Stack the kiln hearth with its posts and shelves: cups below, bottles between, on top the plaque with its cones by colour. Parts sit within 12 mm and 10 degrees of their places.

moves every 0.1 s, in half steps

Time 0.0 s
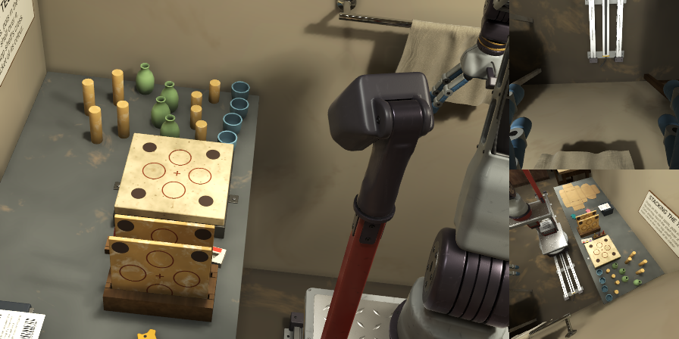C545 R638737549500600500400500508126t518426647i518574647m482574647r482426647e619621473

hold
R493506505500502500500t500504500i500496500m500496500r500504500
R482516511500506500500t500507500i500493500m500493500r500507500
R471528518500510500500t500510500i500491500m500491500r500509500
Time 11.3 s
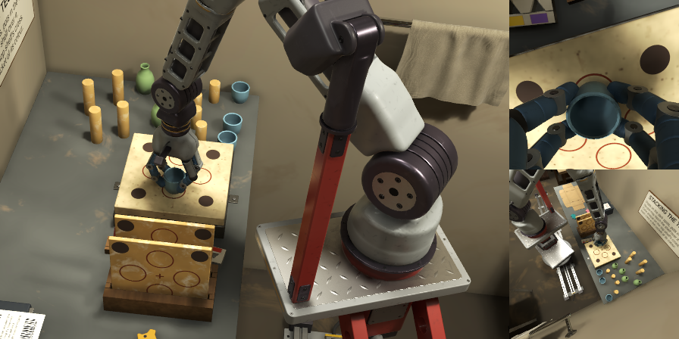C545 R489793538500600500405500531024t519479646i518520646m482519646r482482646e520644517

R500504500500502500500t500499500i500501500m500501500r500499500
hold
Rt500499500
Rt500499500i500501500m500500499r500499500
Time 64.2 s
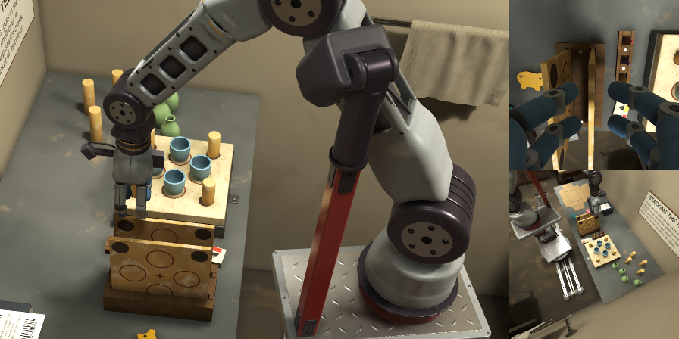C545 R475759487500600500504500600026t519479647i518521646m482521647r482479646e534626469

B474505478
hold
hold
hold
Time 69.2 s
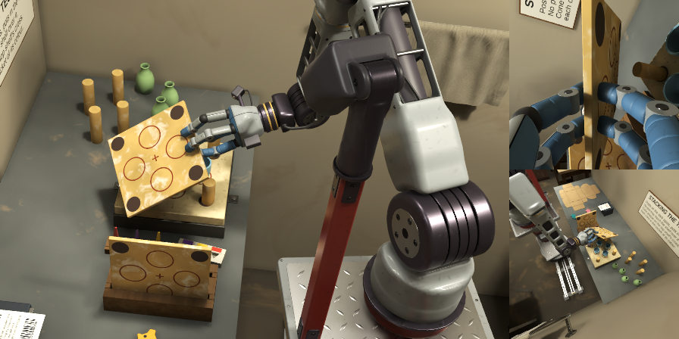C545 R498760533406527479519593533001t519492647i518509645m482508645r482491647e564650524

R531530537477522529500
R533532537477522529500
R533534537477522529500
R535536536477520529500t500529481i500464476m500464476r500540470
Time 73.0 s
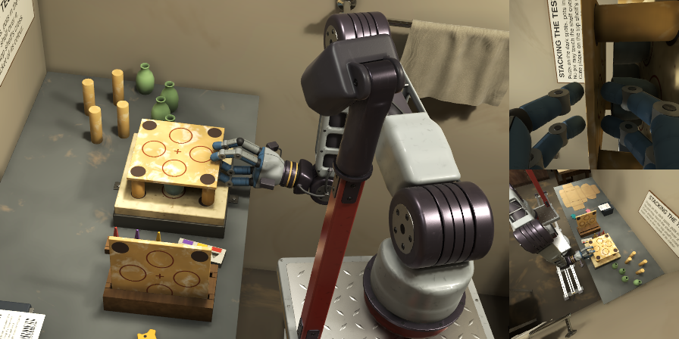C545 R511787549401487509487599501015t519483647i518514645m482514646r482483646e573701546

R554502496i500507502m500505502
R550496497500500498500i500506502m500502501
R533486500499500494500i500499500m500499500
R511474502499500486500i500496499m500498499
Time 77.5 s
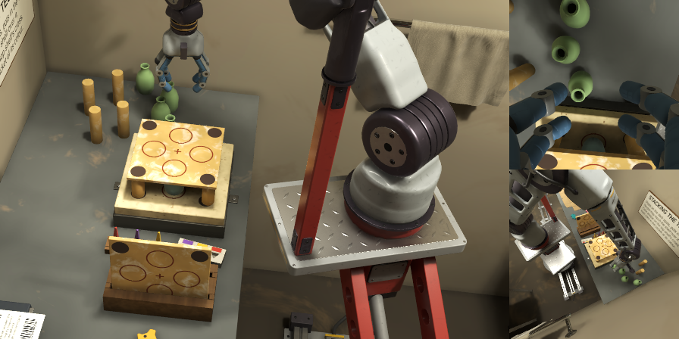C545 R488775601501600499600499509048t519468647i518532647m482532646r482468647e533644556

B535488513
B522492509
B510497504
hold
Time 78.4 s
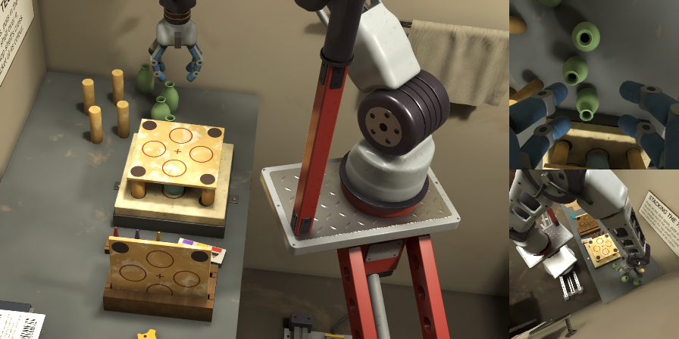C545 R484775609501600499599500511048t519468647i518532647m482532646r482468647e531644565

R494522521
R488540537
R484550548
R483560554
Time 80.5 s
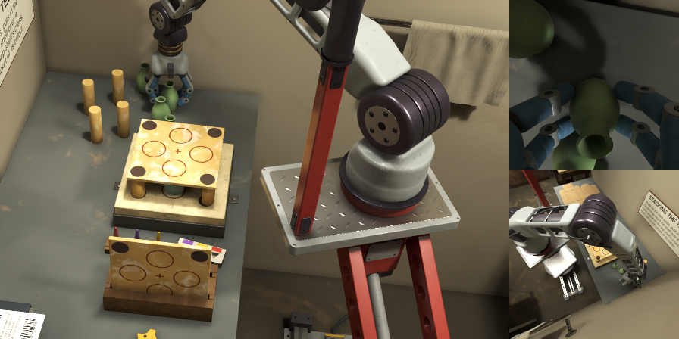C545 R479809624500600500599500511034t519475647i518525647m482526646r482474647e522674580

Rt500505500i500494500m500495500r500505500
Rt500501500i500499500m500495500r500501500
Rt500503499i500495498m500496499r500505499
R500498500t500508497i500488496m500490497r500511496
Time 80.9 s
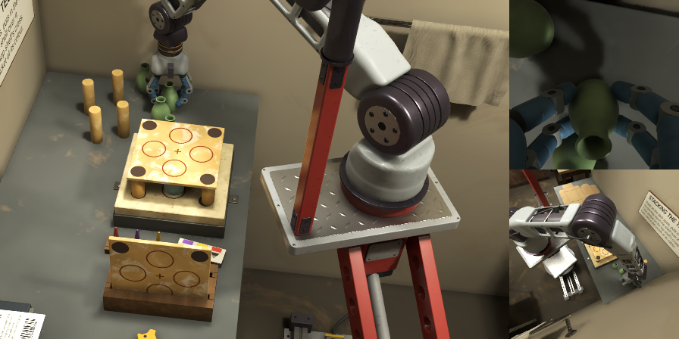C545 R479809624500600500599500511031t519477647i518523647m482523647r482476647e522674580

R500482500t500512496i500484494m500487495r500516494
R500460500t500509497i500488496m500490496r500512496
R500428498i500488496m500490497
R501406494
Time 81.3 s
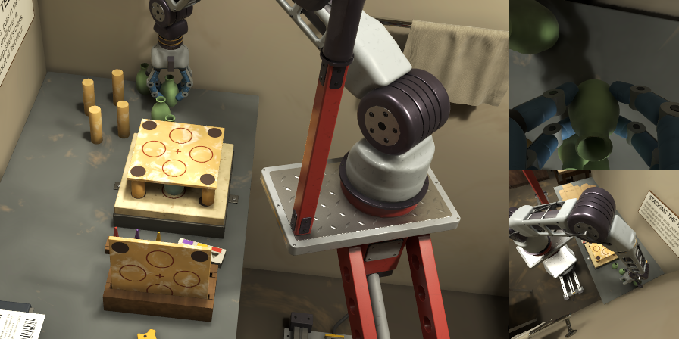C545 R480803624500600500599500511027t519479646i518522646m482522646r482478646e523668579

R502392479i500487496m500489497r500512497
R503394463500498500500t499509497i500485495m500487496r500514496
R507408438t499510496i500483494m500486495r500516495
R511428417498498500500t500511496m500485495
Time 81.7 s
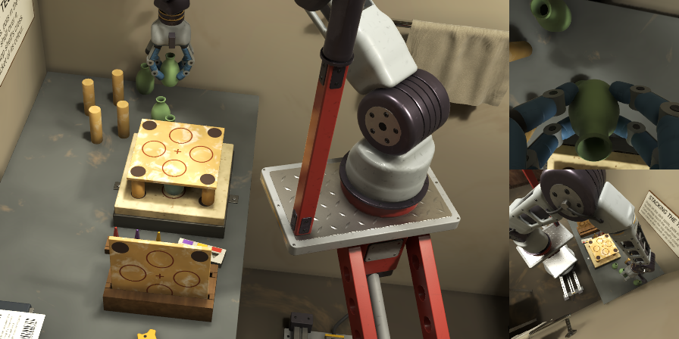C545 R480780617500600501599500512027t519479646i518522646m482522646r482478646e528651570

R512452398498496500500
R512470390
R514480386500496498500
R514484386
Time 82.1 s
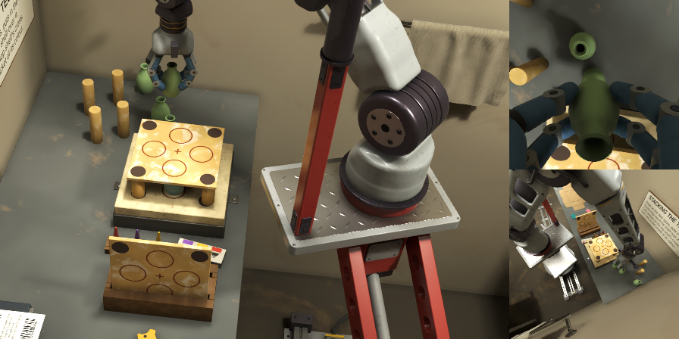C545 R482773598499600500599501514026t519479646i518522646m482521646r482478646e531638557

R513484384498496500500
R513486384498496500500
R514484386
R514486386500498500500
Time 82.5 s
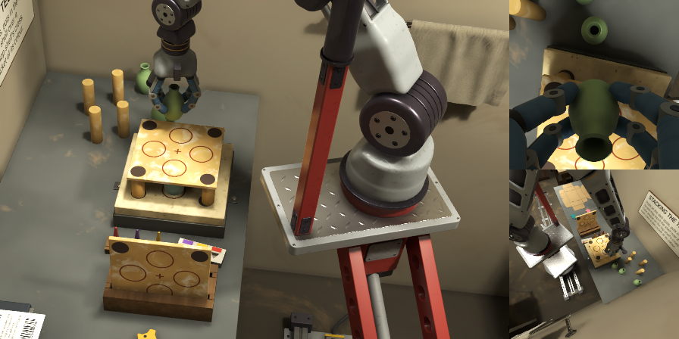C545 R486770571499600500599500517026t519479646i518522646m482521646r482478646e532629544

R514486386500496500500
R514488386
R512496388498496498500
R512506398
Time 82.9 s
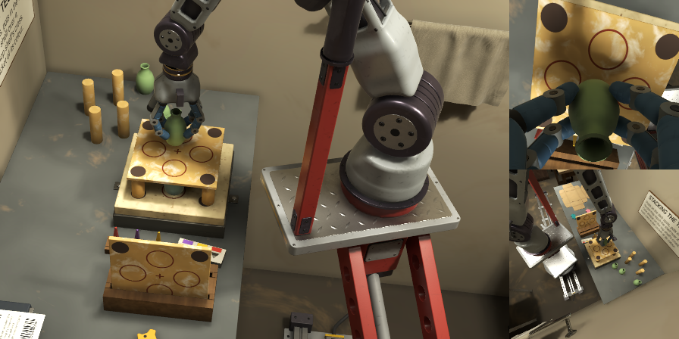C545 R488768551499600501598500519026t519479646i518522646m482521646r482478646e534624530

R509518425
R506524456498498500500
R503518481
hold
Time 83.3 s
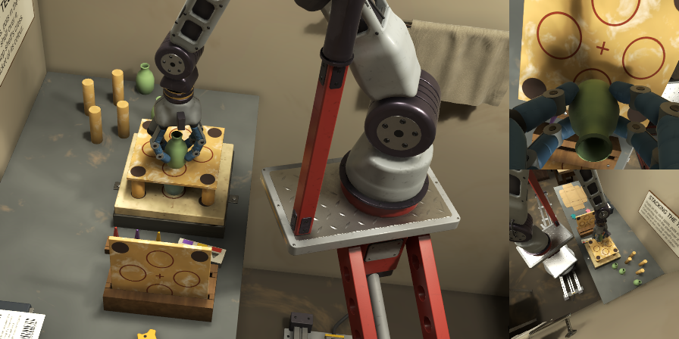C545 R490772537500600500598500521026t519479646i518522646m482521646r482478646e531625526

R500500500t499508498i501486496m501487496r501514496
Rt499507498i501488497m501490497r501511497
Ri501488497m501490497
R498508502m501490497
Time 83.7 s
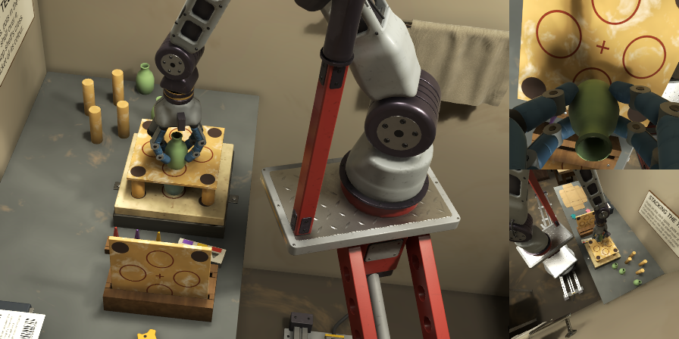C545 R490772537500600500598500520027t519479646i518522647m482522646r482478646e531625526

R497516505i501488496m501490497r501512496
R497520505
R498516502t500505498i501491497m501492497r501509497
R498510500500502500500t500502499i500497499m500497499r500503499
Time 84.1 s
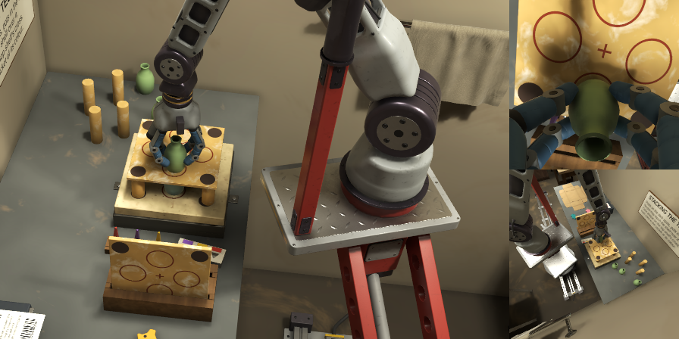C545 R489775538500600500598500520027t519479646i518522646m482522646r482478646e529627527

Rt500499500i500501500m500501500r500499500
hold
Rt500499500i500501500m500501500r500499500
Rt500499500i500501500m500501500
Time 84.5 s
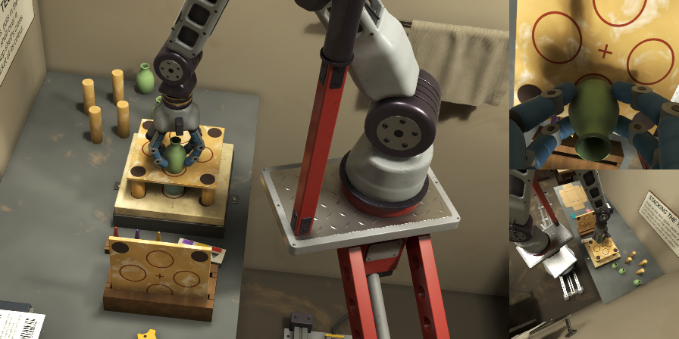C545 R489775538500600500598500520031t519477646i518524647m482523646r482476646e528627527

Rt500497500i500503500m500503500r500497500
Rt500493500i500507500m500507500r500493500
Ri500506500m500506500r500494500
Rt500497500r500497500
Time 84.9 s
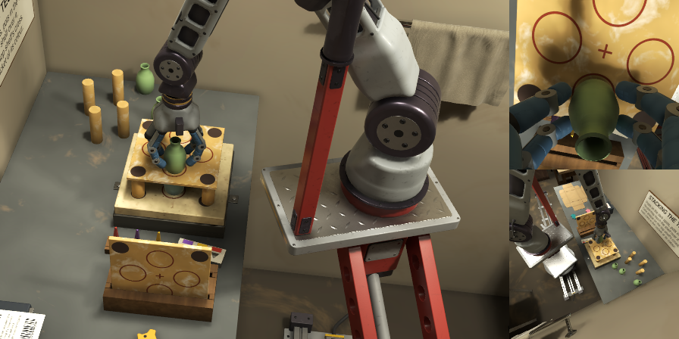C545 R489775538500600500598500520040t519472647i518528647m482528646r482472647e528627527

R500496500i500501500m500501500
R500480500
R500462500
R500448500
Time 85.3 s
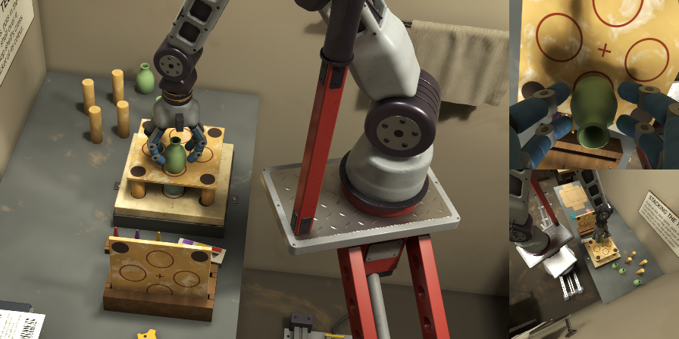C545 R489772538500600500598500520044t519470646i518530647m482530646r482470647e531625526

R501448504
R498464521500502500500
R494484544
R491504573502504500500
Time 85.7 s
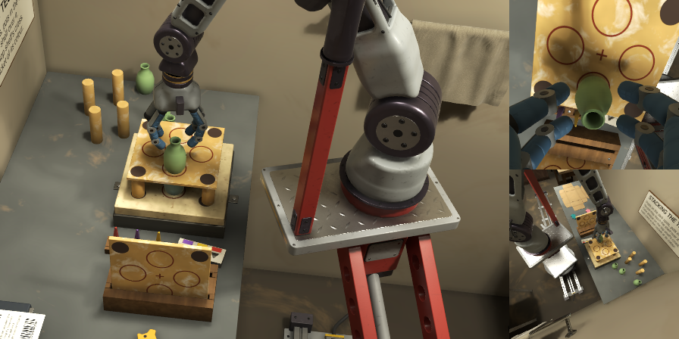C545 R489764540500600500598500519044t519470647i518530647m482530646r482470647e537621527

R489516594502504500500t499498500i500502500m500502500r500498500
R487526608500504500500
R488528612500506500500t500498500
R488530612
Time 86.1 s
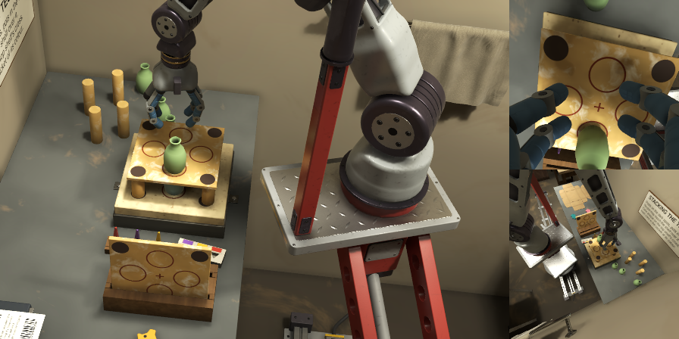C545 R486768562500600499599500516047t518468646i518532647m482532646r482468647e533627539

R486532610502504500500
R487542606502504500500
R489556598502506500500
R492574579
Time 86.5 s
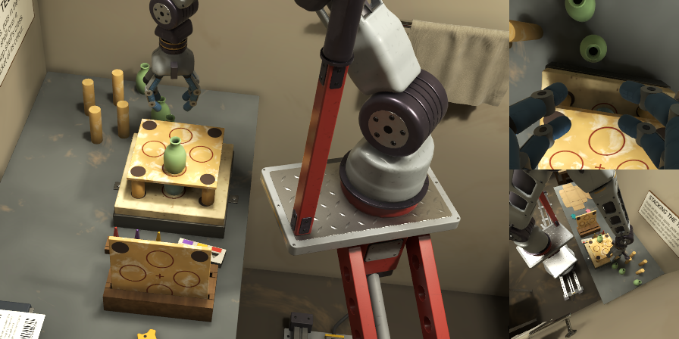C545 R484777584500600500599500512048t519468646i518532647m482532646r482468647e528637553

R492582558
R496572531
R499550514
R500524502
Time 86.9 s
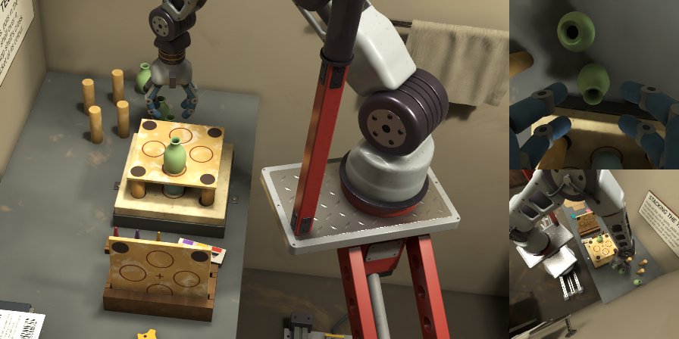C545 R483791592500600500599500512048t519468646i518532647m482532646r482468647e523649561

R500508500
hold
hold
R498518500500502500500
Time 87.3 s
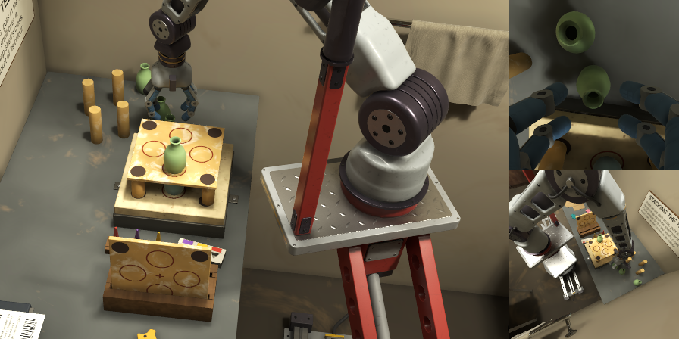C545 R483792592500600500599500512048t519468646i518532647m482532646r482468647e522649561

R498538500
R498558500
R498564500t500502500i500498500m500499500r500502500
R498562500t500505500i500495500m500495500r500505500
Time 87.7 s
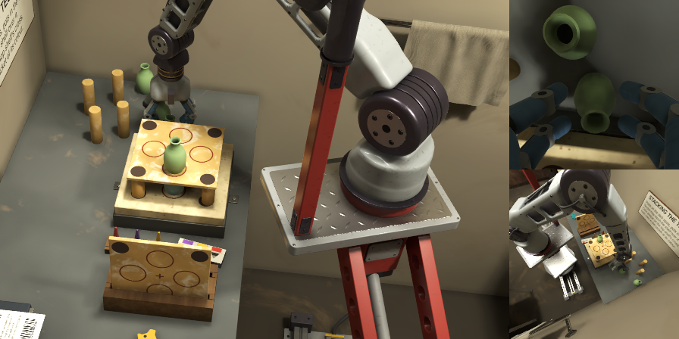C545 R482804592500600500599500511046t519469646i518531647m482531646r482469647e518657564

R502548498i500495500
R500526500500500502500t500505500i500495500m500496500r500505500
R500510500t500505500i500495500m500496500r500505500
Rt500505500i500495500m500496500r500505500
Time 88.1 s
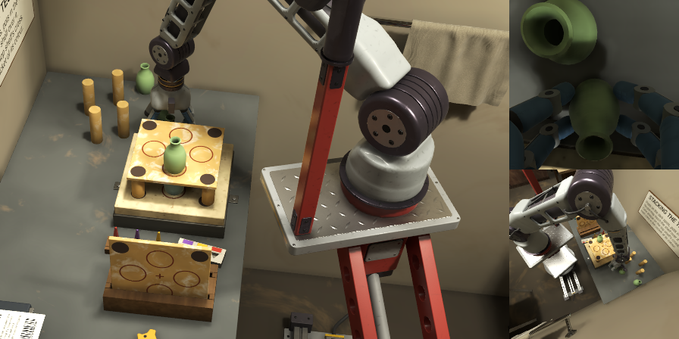C545 R482809592500600500599500511035t519475647i518526647m482527646r482474647e516662566

Rt500505500i500495500m500496500r500505500
Rt499500500i500499500m500496500r500501500
Rt500502499i500496499m500498499r500503499
R500496500t500506498i500490497m500492498r500509497
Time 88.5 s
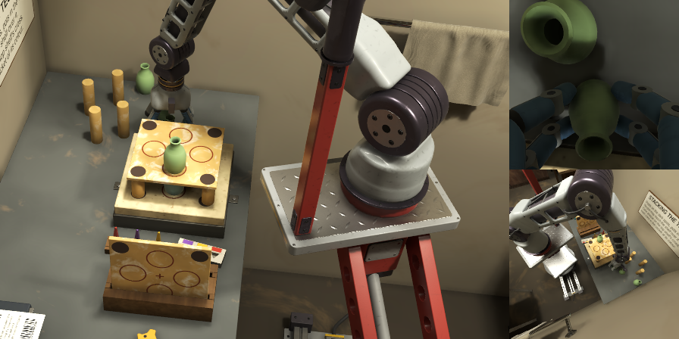C545 R482809592500600500599500511031t518477646i518524647m482524646r482477647e516662566

R500482500t500511497i500484495m500486496r500516495
R500462500t500512496i500482494m500484495r500517494
R500436500t500509497i500485495m500488496r500514496
R500412500t500507498i500487496m500490497r500512497
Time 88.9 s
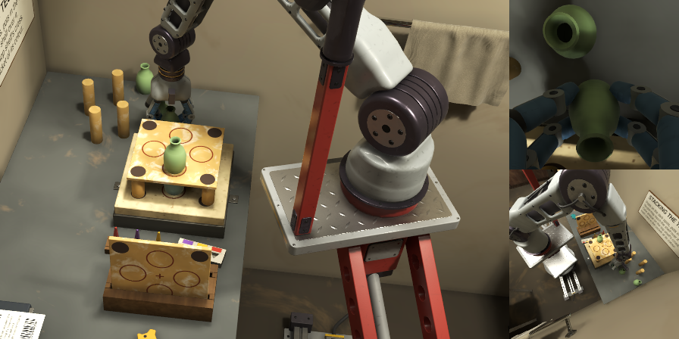C545 R482799592499600500599500511027t519479646i518522647m482522646r482478646e519656564

R499396496500498500500t500508497i500485495m500488496r500514495
R498392488500496500500t499510497i500484495m500487496r500516495
R496396468500490498500i500483494m500486495
R493404448500484498500
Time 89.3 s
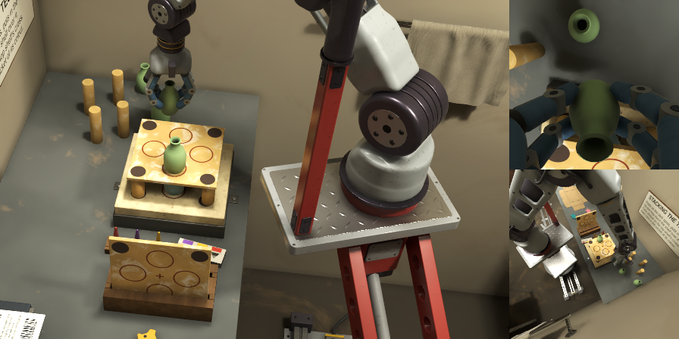C545 R482778588500600501599500516027t519479646i518522646m482522646r482478646e527641556

R490426425498476498500
R487446409498472500500
R485468397500468500500
R486482393500468500500
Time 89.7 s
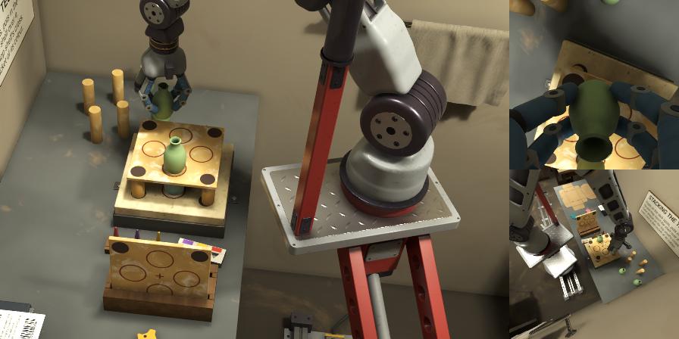C545 R479768569500600501594500535027t519479646i518522646m482522646r482478646e530631543

R487500395498468498500
R489510404498470498500
R489520431498478500500
R495526460500488500500
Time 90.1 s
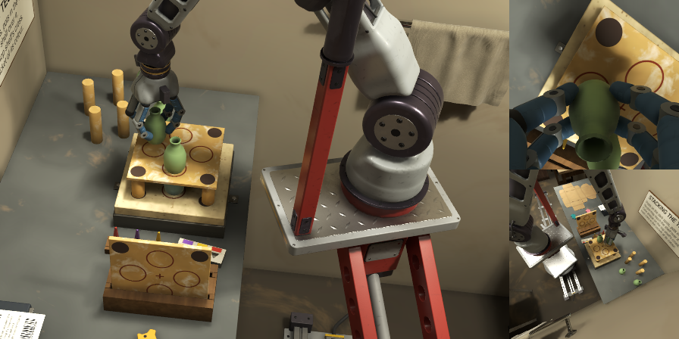C545 R477770553500600500586500551027t519479646i518522646m482522646r482478646e528630533

R497520486
hold
hold
R500506500
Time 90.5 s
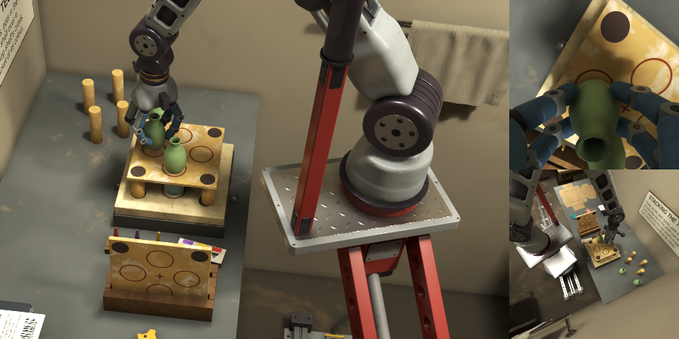C545 R477772551500600500585500552027t519479646i518522646m482522646r482478646e526631533

R500512500
R500516500
R500514502t500508497i500487496m500490497r500512496
Rt500503499i500496499m500496499r500504499
